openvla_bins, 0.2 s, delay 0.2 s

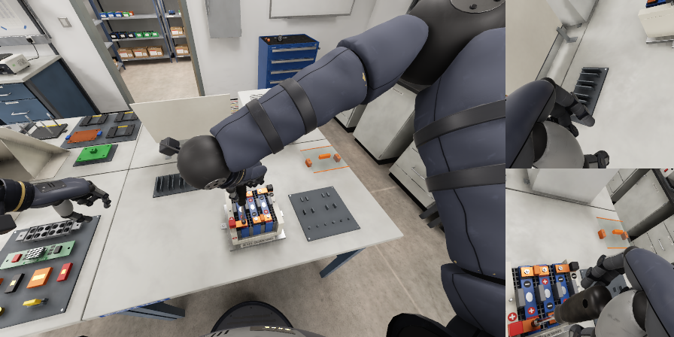R -27 51 454, 0 68 73, 47 -65 60, 44, tips 15 17 125, 24 75 126, 6 77 126, -10 41 61, -22 40 55. L -418 114 480, 0 67 74, -53 63 -57, 19, tips 15 -23 125, 16 -70 125, 6 -43 74, -10 -40 66, -21 -39 59. Base. Camera 674, 0 -67 -74

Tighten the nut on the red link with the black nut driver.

127 128 128 128 70 65 117 128 128 128 128 128 128 128 127 128 128 128 128 128 128 129 128 128 128 128 128 128 49 128 128 128 128 128 128 128 128 128 128 128 128 128 128 128 128 128 128
